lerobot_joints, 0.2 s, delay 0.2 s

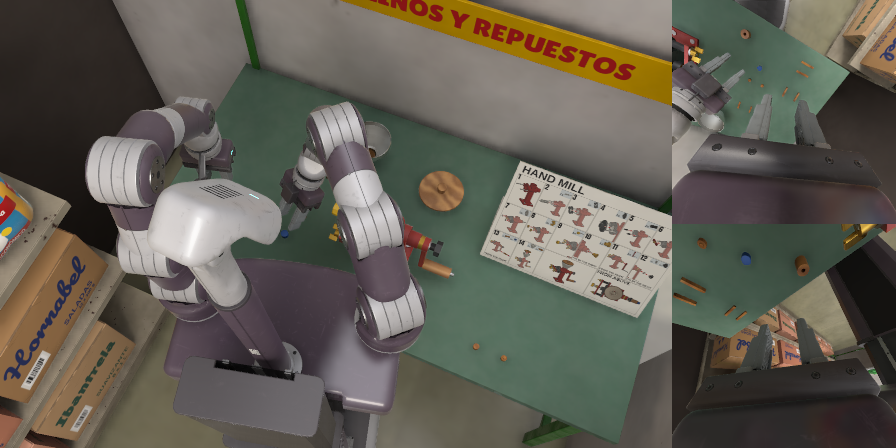R joints -29 40 22 97 -134 -42 34, 311 74 206, -39 33 -86, -70 -72 4, 36. L joints 2 -4 8 134 -2 43 0, 301 204 390, 0 2 -100, -2 100 2, 34. Torso joints 812. Base. Camera -253 -187 1515, 39 10 -91, 17 -98 -4
{"right_j1.pos": -29.3, "right_j2.pos": 40.2, "right_j3.pos": 21.9, "right_j4.pos": 97.5, "right_j5.pos": -134.5, "right_j6.pos": -41.8, "right_j7.pos": 34.0, "right_grip.pos": 39, "left_j1.pos": 2.4, "left_j2.pos": -4.5, "left_j3.pos": 8.3, "left_j4.pos": 133.8, "left_j5.pos": -1.6, "left_j6.pos": 42.6, "left_j7.pos": 0.1, "left_grip.pos": 37, "t1.pos": 812.3, "forward.pos": 0.0, "left.pos": 0.0, "turn_left.pos": 0.0}

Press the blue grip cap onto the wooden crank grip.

{"right_j1.pos": -30.2, "right_j2.pos": 62.4, "right_j3.pos": 19.9, "right_j4.pos": 77.0, "right_j5.pos": -132.3, "right_j6.pos": -40.4, "right_j7.pos": 31.7, "right_grip.pos": 39, "left_j1.pos": 2.4, "left_j2.pos": -4.5, "left_j3.pos": 8.3, "left_j4.pos": 133.8, "left_j5.pos": -1.5, "left_j6.pos": 42.6, "left_j7.pos": -0.1, "left_grip.pos": 37, "t1.pos": 812.3, "forward.pos": 0.0, "left.pos": 0.0, "turn_left.pos": 0.0}
